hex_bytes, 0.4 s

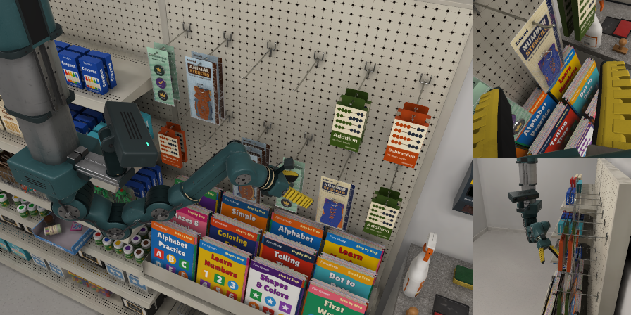R 190 932 921, 79 57 23, 29 0 -96, 85. Base. Camera 2253, 0 66 75, 100 1 0

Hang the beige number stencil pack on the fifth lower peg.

76C8B96D17EB80480D009800800800
